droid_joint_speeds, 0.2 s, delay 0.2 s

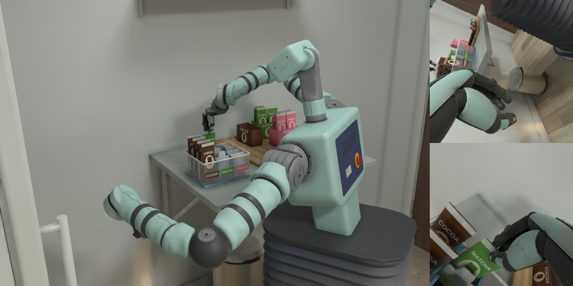R joints 120 60 -93 113 104 -107 141, 544 -149 169, 8 -4 -100, 88 -46 9, 0, tips 13 33 104, 20 45 105, 6 44 104. L joints 13 73 5 100 145 -97 -69, 433 376 21, 32 -16 -93, 23 97 -8, 13, tips 12 -27 104, 21 -53 105, 5 -52 105. Torso joints 183. Base. Camera -340 1252 701, 49 -80 -33, -86 -51 -2

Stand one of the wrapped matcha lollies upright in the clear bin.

[-0.03, -0.02, -0.01, 0.00, -0.03, 0.01, 0.01, 0.99, 0.000, 0.000, 0.000, 0.000, 0.000, 0.000, 0.000, 0.000, 0.000, 0.00, 0.00, 0.00, 0.00, 0.00, 0.00, 0.00, 0.83, 0.000, 0.000, 0.000, 0.000, 0.000, 0.000, 0.000, 0.000, 0.000, 0.000, 0.000, 0.000, 0.00]
